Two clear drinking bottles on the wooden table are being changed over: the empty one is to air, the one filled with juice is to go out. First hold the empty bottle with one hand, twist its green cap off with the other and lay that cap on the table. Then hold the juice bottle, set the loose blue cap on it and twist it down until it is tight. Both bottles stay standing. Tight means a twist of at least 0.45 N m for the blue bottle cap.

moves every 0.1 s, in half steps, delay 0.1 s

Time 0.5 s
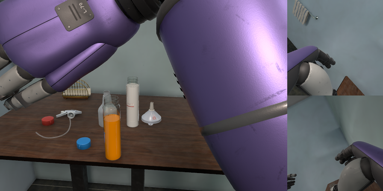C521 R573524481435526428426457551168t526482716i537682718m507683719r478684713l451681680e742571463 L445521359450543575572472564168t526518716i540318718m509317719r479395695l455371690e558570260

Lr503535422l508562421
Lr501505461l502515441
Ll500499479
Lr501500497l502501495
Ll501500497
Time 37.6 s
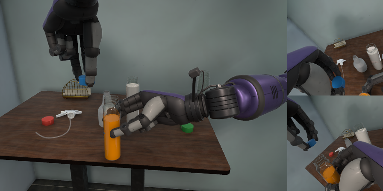C521 R478586402416542467464500593046t527545717i542617719m510618719r483575598l461573589e661555444 L457546411500600502558502419039t527454717i543390719m511390718r482426599l461426589e481444260

L544478477497448498500e489494551
L548492473495446497500
L550504474492446498500
L550520474492446498500
L546530476492450498500e482490605
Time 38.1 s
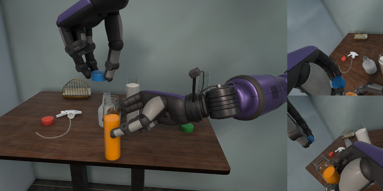C521 R478586402416542467464500593046t527545717i542617719m510618719r483575598l461573589e661555444 L469543405499600504591503459039t527454717i543390719m511390718r482426599l461426589e479444268

L545536475490460497500e485496600
L538530478490472497500
L524518486
L509506493492498498500
hold
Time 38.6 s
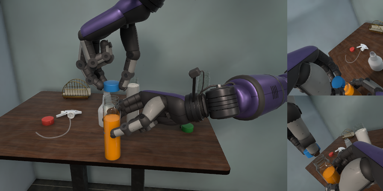C521 R478586402416542467464500593046t527545717i542617719m510618719r483575598l461573589e661555444 L476549402499600502598502481039t527454717i543390719m511390718r482426599l461426589e477443278

hold
hold
hold
L504500498
hold
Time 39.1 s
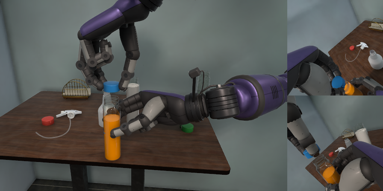C521 R478586402416542467464500593046t527545717i542617719m510618719r483575598l461573589e661555444 L476549401500600500598500481039t527454717i543390719m511390718r482426599l461426589e477443279

L502500497
hold
hold
L500510500
L497522501
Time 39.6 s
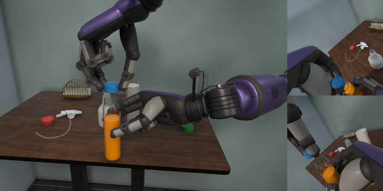C521 R478586402416542467464500593046t527545717i542617719m510618719r483575598l461573589e661555444 L476550401500600500598500481039t527454717i543390719m511390718r482426599l461426589e477444279

L496530500
L497528498
L501524498
L503520499e496510526
L502522497e498506531
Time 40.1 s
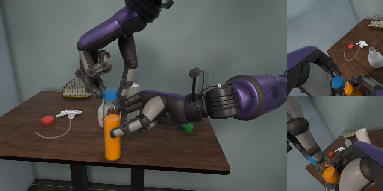C521 R478586402416542467464500593046t527545717i542617719m510618719r483575598l461573589e661554444 L475556402500600500598500481038t526454717i543390719m511389718r482426599l461426589e476446280

L502526497500504500500
L502526497500526500500
L502524497499550502500
L500522496501564503500
L503502499505572503500e514510425
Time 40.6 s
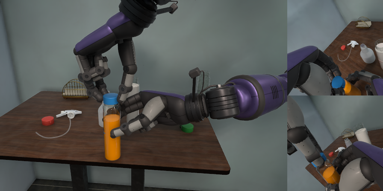C521 R477586402416542467464500593046t527545717i542617719m510618719r483575598l461573589e661554444 L475559402500600498587499451038t526455717i542390719m511390718r482426599l461426589e478448270

L506500497504572500500t504463489i496517495m499516494r500499499
L502500497505564499500
L500500496505554499500e509502468
L503500495505550499500
L504500498505548499500e502488501
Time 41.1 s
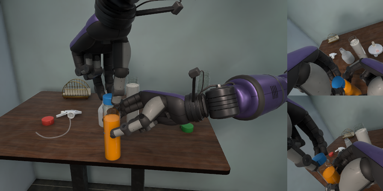C521 R478586402416542467464500593046t527545717i542617719m510618719r483575598l461573589e661555444 L476559402499600498545499411039t526454717i541390719m511390718r483425598l461426589e482448254

L501500498504542498500
L499500497503536499500
L502500497503536499500e492488530
L502500497501536498500
L501500498501536498500e488506537
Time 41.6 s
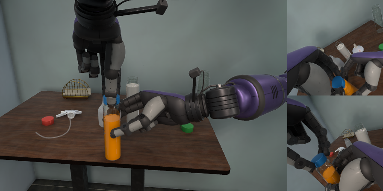C521 R478586402416542467464500593046t526545717i542617719m510618719r483575598l461573589e661554444 L476559402499600499508500400039t527454717i541389719m511390718r483425598l461426589e483444253

L501500498501536498500e487528534
Re492496502 L502500497500538500500e487538534
L503500499500538500500t502463489e484540539
L503500499501538498500
L504500498501542498500
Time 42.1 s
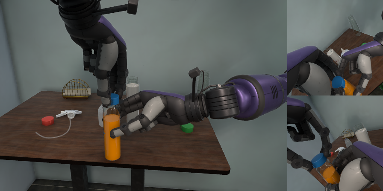C521 R478586402416542467464500593046t527545717i542617719m510618719r483575598l461573589e661555444 L476559402499600500471500404039t526454717i541389719m511389719r483425598l461426589e481452255

L504500498500550500500
L504500498498556499500
L504500500498560499500e477514598
L504500500498570499500
Rt504537490i497481495m500483494r499501499 L504500498497582501500
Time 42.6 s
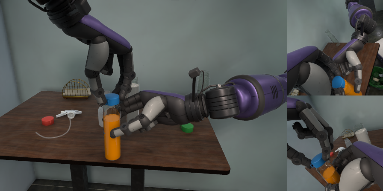C521 R478586402416542467464500593046t526545717i542617719m510618719r483575598l461573589e661554444 L476559402500600502425501434039t526454717i541389719m511389719r483425598l461426589e478456269

L505502499495590501500e483512659
L505502499495596501500
L505500499494600503500e499510676
L504502498494598503500e507502673
L504502498493598505500e516486662
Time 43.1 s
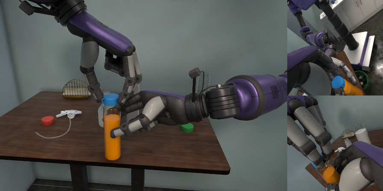C521 R478586402416542467464500593046t526545718i542617719m511618719r482575598l461573589e661555444 L476560401501600504401501517039t526454717i541389719m511389719r483425598l461426589e475457300

L504502498493600505500
L504502498494592506500e522494629
L501502498494576506500
L501500498494550506500
L503500499494522503500
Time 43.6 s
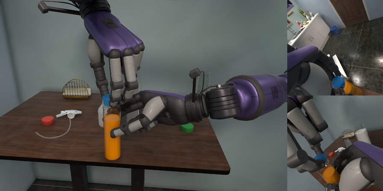C521 R478586402415542467464499593046t526545718i542617719m511618719r482575598l461573589e661555444 L476560401501600502439499579039t526454717i541390719m511389719r483425598l461426589e478453320

hold
hold
Lt502472493i498513496m499513495
Lt501491498i499504499m500505499
Lt500501500i500499500m500499500l500500501
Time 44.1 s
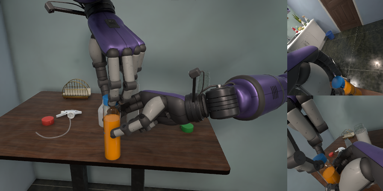C521 R478586402416542467464500593046t526545718i542617719m511618719r482575598l461573589e661555444 L476560401500600500441500581039t526455717i541389719m511389719r483425598l461426589e478453322

Lt500502500i500498500m500498500l500500501
Lt500502500i500497500m500496500l501500500
Lt500503500i500496500m500496500l501500500
L502500497t501511500i500486500m500486500r500504505l502503504
Lt501512500i500486500m500486500r500504511l500502505
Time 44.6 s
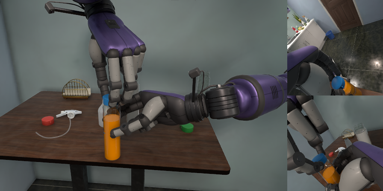C521 R478586402416542467464500593046t527545718i542617719m511618719r482575598l461573589e661555444 L476560401500600500441500580054t526461717i542382719m511381719r483426599l462427591e478453322

Lt501506500r500504511l501503509
Lt500499500r500501504l501501504
Lt500497500i500499500r500500504l501500503
L499496502r500500504l500500503
L498498503502496501500
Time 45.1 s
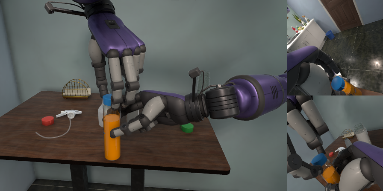C521 R478586402416542467464500593046t527545718i542617719m511618719r482575598l461573589e661555444 L476560401500600500441500581068t526466717i542372719m511371719r483430612l462430599e478453322

L499498502502476501500r500500504l500500503e504516521
L501498498500450500500l501500502
L499498497500424500500l501501502e496520479
L500500496503406499500
L500498496505398499500l501501501e486522425
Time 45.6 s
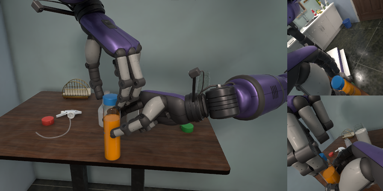C521 R478586402416542467464500593046t527545718i542617719m511618719r482575598l461573589e661554444 L476560402498600498408499540068t526466717i541371719m511371719r483430616l462431603e477455312

L500496496506398497500l501501501
L499494497506398497500e495510390
L500492496508398498500
L500492496508404498500e505508389
L501494494509410496500e511504395
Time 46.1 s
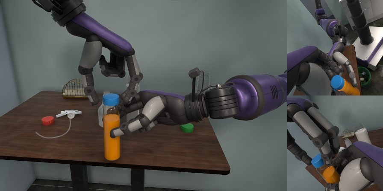C521 R478586402416542467464500593046t527545718i542617719m511618719r482575598l461573589e661555444 L476560401498600496414496449068t526466717i541371719m511371719r483430616l463432604e476454280

L500496496511422497500
L502494497510434499500
L503496495507440500500e509498452
L502496497505444499500
L504494498505452499500
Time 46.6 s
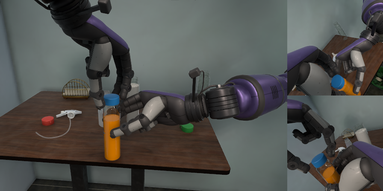C521 R478586402416542467464500593046t527545718i542617719m511618719r482575598l461573589e661554444 L475560402500600498463498407068t526466717i541371719m511371719r483430616l463432604e480451258

L505496496504460500500
Re493496500 L505496496503462502500e501488498
L504496498503462502500
L505496499502462501500
L505498496500462500500
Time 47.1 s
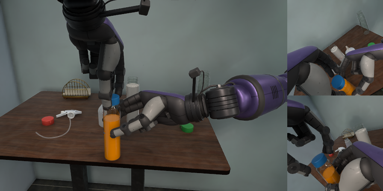C521 R478586402416542467464500593046t527545718i542617719m511618719r482575598l461573589e661554444 L476560401500600500501500400068t526466717i541371719m511371719r483430616l463432604e483449251

L504498498502462501500
L505498499502462501500
L505500499499462502500
L505500499499460502500
L504498500499456502500
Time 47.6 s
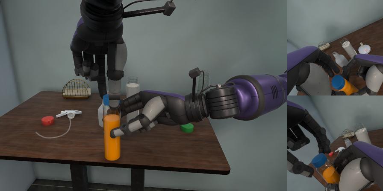C521 R478586402416542467464500593046t527545718i542617719m511618719r482575598l461573589e661554444 L475560401500600501539500408068t526466717i541371719m511371719r483430616l463432604e483450250

L505500499499452502500
L504498500497452501500
L504500500497448501500e476496581
L503500499497438501500
L504500500497432501500e472494618
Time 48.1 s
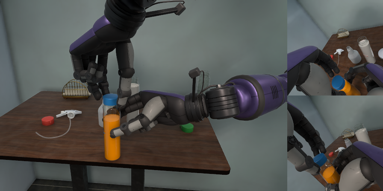C521 R478586402416542467464500593046t527545718i542617719m511618719r482575598l461573589e661554444 L475560401500600502580501439068t526465717i541371719m511371719r483430616l463432604e480452260

L504500500496426500500
L503502502494416499500e478496664
L503502502492410498500
L503500502491406499500e494504677
Re493494500 L504498500491410499500
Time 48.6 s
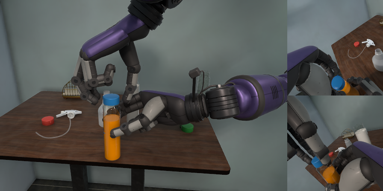C521 R478586402416542467464500593046t527545718i542617719m511618719r482575598l461573589e661554444 L475560401501600504599499516068t526465717i541371719m511371719r483430616l463432604e475452292

L505498503493424500500
L505502499491448499500e508520597
L503498499493478500500
hold
L504498498498502499500
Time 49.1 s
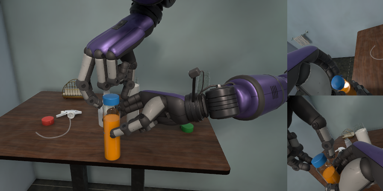C521 R478586402416542467464500593046t527545718i542617719m511618719r482575598l461573589e661555444 L476560401500600500584500555068t526465717i541371719m511371719r483430616l463432604e476454308

hold
hold
hold
hold
L500496500
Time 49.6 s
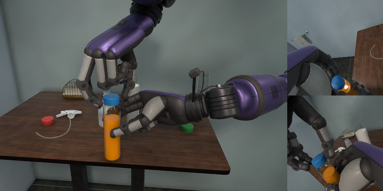C521 R478586402416542467464500593046t527545718i542617719m511618719r482575598l461573589e661555444 L476560401500600500584500554068t526465717i541371719m511371719r483430616l463432604e476454308

hold
hold
hold
Lt500497500i500503500m500503500
Lt500495500i500504500m500505500
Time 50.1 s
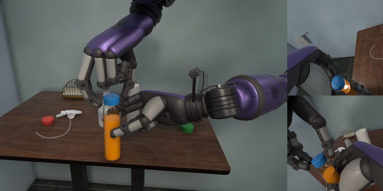C521 R478586402416542467464500593046t527545718i542617719m511618719r482575598l461573589e661555444 L475560402500600500584500554067t526465717i541372719m511372719r483430616l463432604e476454308

Li500504500
Lt500496500i500504500m500505500
Lt500497500i500504500m500505500
Lt500497500i500504500m500505500
Lt500496500i500504500m500505500
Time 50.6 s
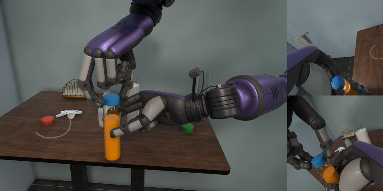C521 R478586402416542467464500593046t527545718i542617719m511618719r482575598l461573589e661555444 L476560402500600500584500554053t527459718i541379719m511380719r483430616l463432604e476454308

Li500504500m500505500
Lt500496500i500504500m500505500
Lt500496500i500504500m500505500
Lt499500500i500504500m500505500
Li500504500m500499500
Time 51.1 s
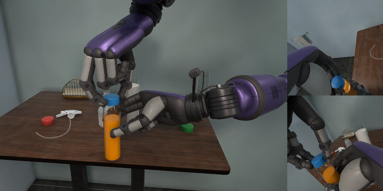C521 R478586402416542467464500593046t527545718i542617719m511618719r482575598l461573589e661555444 L476560402500600500584500554043t527455718i541386719m511387720r483430616l463432604e476454308

Li500504500
Li500505500
Lt501487498i499504499m500507498r500500498l500500499
Lt502473494i498510497m500514496r500500495l500499496
Lt504462488i497516494m499518493r500500495l501499495
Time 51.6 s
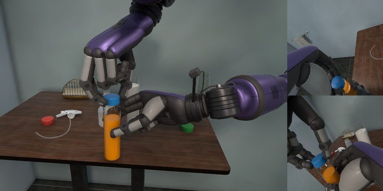C521 R478586402416542467464500593046t527545718i542617719m511618719r482575598l461573589e661555444 L475560402500600500584500554040t526454718i541388719m511387719r483430613l463431602e476454308

Lt503469491i498514495m499515494r500500495l501499496
Rm499484495 Lt502476494i498512497m500512496r500500495l501499496
Li498512497r500499495l501499496
Lr500499495l501499496
Lr499499495l500499496
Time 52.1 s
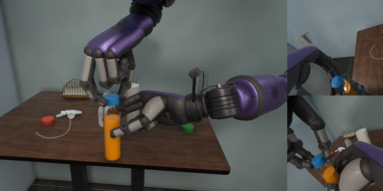C521 R478586402416542467464500593046t527545718i542617719m511618719r482575598l461573589e661555444 L475560402500600500584500554039t527453717i541388719m511387719r483429605l463429595e476454308

Lr499499495l500499496
hold
L504498498500504500500r500498497l500499497
L504498498500524500500
L501498498500548500500t501474493i498513496m499513495r499498498l500499498
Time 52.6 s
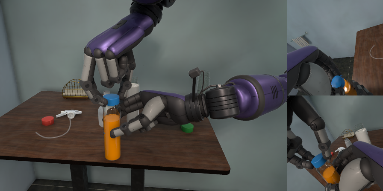C521 R478586402416542467464500593046t527545718i542617719m511618719r482575598l461573589e661555444 L476560402500600499588500548039t527453717i541387719m511387719r483428599l462428590e476453306

L502498497502574501500r499497498e495490430
L502498497503594499500t501471492i498515495m499515494e496484396
L502498497504598500500t502467491i498517495m500517494
L503498495504592500500t502465489m500517493e508502375
L503498495505584499500
